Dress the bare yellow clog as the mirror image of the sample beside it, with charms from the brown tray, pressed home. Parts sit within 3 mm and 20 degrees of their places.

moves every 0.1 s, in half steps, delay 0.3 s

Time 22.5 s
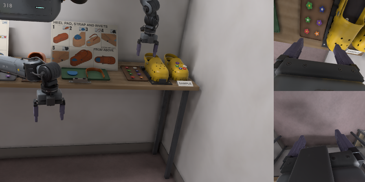C524 R429666522500600500408500461094e347621560 L532628677500600500596500529094e479503682

Re500510500 L502510501
hold
hold
hold
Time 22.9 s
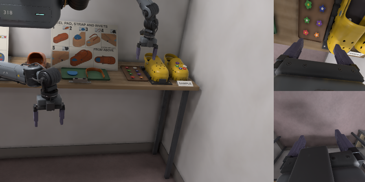C524 R429670522500600500408500461094e347627560 L532632677500600500596500529094e479508682

R500502500 L493510510500508500460
L486518521500516500460
L485524525500524500460
L488524522499532498500
L489526518501534498500
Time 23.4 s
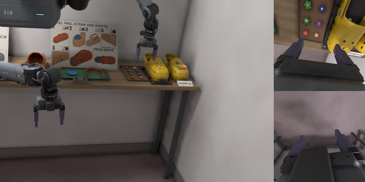C524 R429670522500600500408500461094e347627560 L531633678500600500597500526094e479508682

L489528518500534500460
L489530516500536500463
L492530514500536500500
L493530510500534500500
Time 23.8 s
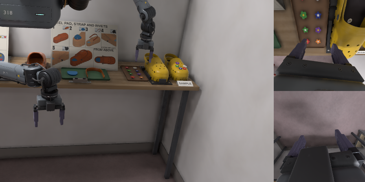C524 R429670522500600500408500461094e347627560 L528639683500600500600500501061e480510682

L493532509500534500500
L496536507500534500500
L496538505501532498500
L499540504501518498500
